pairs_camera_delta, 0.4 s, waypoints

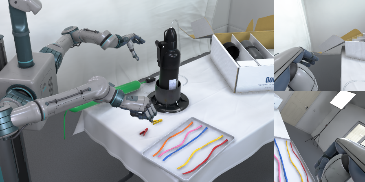R 47 105 1409, 43 79 44, 90 -32 -29, 0, tips 22 45 80, 18 50 119, 6 36 87, -9 31 78, -20 32 71. L 16 -206 1946, 62 59 52, -26 78 -57, 93, tips 15 10 122, 21 -104 119, 4 -105 123, -12 -106 119, -28 -101 99. Camera 1007, 1 -85 -52

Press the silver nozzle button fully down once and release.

R: position x=+0 y=+0 z=+0 grip=+87 thumb thumb_x=-7 thumb_y=-51 thumb_z=+42 index index_x=+1 index_y=+50 index_z=+1 middle middle_x=-2 middle_y=+65 middle_z=+36 ring ring_x=-4 ring_y=+61 ring_z=+45 little little_x=-8 little_y=+49 little_z=+33 | L: position x=+0 y=+0 z=+0 thumb thumb_x=+0 thumb_y=+0 thumb_z=+0 index index_x=+0 index_y=+0 index_z=+0 middle middle_x=+0 middle_y=+1 middle_z=+0 ring ring_x=+0 ring_y=+0 ring_z=+0 little little_x=+0 little_y=+0 little_z=+0
